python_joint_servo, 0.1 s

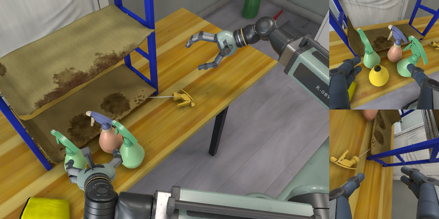R joints 10 95 17 51 -60 -48, 638 -110 201, 66 57 -50, 53 12 84, 81, tips 0 -53 146, 12 45 147, -12 45 147. L joints 42 96 10 47 -73 21, 549 387 180, 74 -28 -61, -37 -93 -2, 103, tips 0 61 146, 12 -59 147, -12 -59 147. Torso joints 522. Camera 140 487 874, 46 -41 -79, -68 -73 -2
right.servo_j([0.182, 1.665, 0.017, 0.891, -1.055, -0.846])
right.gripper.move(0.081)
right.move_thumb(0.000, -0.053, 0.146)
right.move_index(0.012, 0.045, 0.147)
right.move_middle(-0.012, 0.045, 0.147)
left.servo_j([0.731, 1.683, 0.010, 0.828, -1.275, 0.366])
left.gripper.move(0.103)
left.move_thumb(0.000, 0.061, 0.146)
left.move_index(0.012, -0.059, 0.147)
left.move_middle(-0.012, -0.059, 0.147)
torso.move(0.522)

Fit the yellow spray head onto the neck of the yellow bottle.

right.servo_j([0.185, 1.660, 0.016, 0.908, -1.051, -1.440])
right.gripper.move(0.064)
right.move_thumb(0.000, -0.045, 0.146)
right.move_index(0.012, 0.033, 0.147)
right.move_middle(-0.012, 0.033, 0.147)
left.servo_j([0.810, 1.544, 0.011, 0.988, -1.249, 0.167])
left.gripper.move(0.097)
left.move_thumb(0.000, 0.059, 0.146)
